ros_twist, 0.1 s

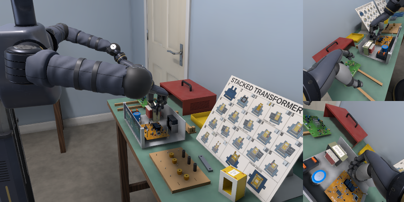R 532 15 914, 3 3 -100, 91 42 4, 3, tips 15 36 124, 24 54 126, 6 54 125, -10 42 58, -22 41 52. L 467 299 953, -8 -39 -92, -86 50 -14, 86, tips 15 4 124, 24 -97 125, 6 -97 125, -10 -40 66, -22 -39 59. Base. Camera 244 -1076 1397, 22 90 -37, 97 -24 -2

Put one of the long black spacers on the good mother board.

right_twist: {linear: {x: -0.004, y: 0.001, z: -0.021}, angular: {x: 0.03, y: -0.07, z: 0.04}}
right_gripper: {position: 0.000}
right_thumb: {thumb_x: 0.000, thumb_y: 0.000, thumb_z: 0.000}
right_index: {index_x: 0.000, index_y: 0.000, index_z: 0.000}
right_middle: {middle_x: 0.000, middle_y: 0.000, middle_z: 0.000}
right_ring: {ring_x: 0.000, ring_y: 0.000, ring_z: 0.000}
right_little: {little_x: 0.000, little_y: 0.000, little_z: 0.000}
left_twist: {linear: {x: 0.000, y: 0.000, z: 0.000}, angular: {x: 0.00, y: 0.00, z: 0.00}}
left_gripper: {position: 0.086}
left_thumb: {thumb_x: 0.000, thumb_y: 0.000, thumb_z: 0.000}
left_index: {index_x: 0.000, index_y: 0.000, index_z: 0.000}
left_middle: {middle_x: 0.000, middle_y: 0.000, middle_z: 0.000}
left_ring: {ring_x: 0.000, ring_y: 0.000, ring_z: 0.000}
left_little: {little_x: 0.000, little_y: 0.000, little_z: 0.000}
cmd_vel: {linear: {x: 0.000, y: 0.000}, angular: {z: 0.00}}
